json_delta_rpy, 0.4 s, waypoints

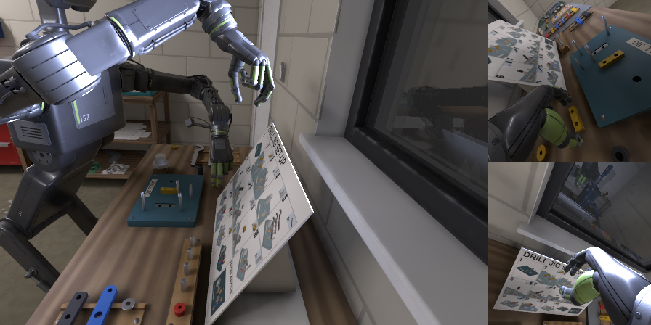R 583 -83 353, 0 0 -100, 100 0 0, 29, tips 15 25 124, 24 69 125, 6 69 125, -10 40 66, -21 39 60. L 449 100 31, -1 0 -100, -37 93 0, 69, tips 15 -5 124, 23 -88 125, 6 -89 125, -10 -40 66, -21 -39 60. Base. Camera 702 -674 478, -18 89 -43, 97 22 6

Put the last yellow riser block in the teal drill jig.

{"right": {"position": {"x": 0.0, "y": -0.1, "z": 0.0}, "rotation": {"roll": -0.1, "pitch": 0.0, "yaw": 0.0}, "grip": 0.31, "thumb": {"thumb_x": 0.2, "thumb_y": -0.3, "thumb_z": 0.2}, "index": {"index_x": 0.1, "index_y": 0.0, "index_z": -0.4}, "middle": {"middle_x": 0.0, "middle_y": -0.3, "middle_z": 0.1}, "ring": {"ring_x": -0.1, "ring_y": 0.3, "ring_z": 0.1}, "little": {"little_x": 0.4, "little_y": 0.0, "little_z": -0.7}}, "left": {"position": {"x": -0.1, "y": -0.2, "z": -10.7}, "grip": 0.72, "thumb": {"thumb_x": 0.1, "thumb_y": 0.4, "thumb_z": 0.0}, "index": {"index_x": 0.0, "index_y": -0.2, "index_z": -0.1}, "middle": {"middle_x": 0.0, "middle_y": -0.2, "middle_z": 0.0}, "ring": {"ring_x": 0.0, "ring_y": 0.0, "ring_z": 0.1}, "little": {"little_x": 0.2, "little_y": 0.0, "little_z": 0.1}}, "base": {"forward": 0.0, "left": 0.1, "turn_left": 0.0}}
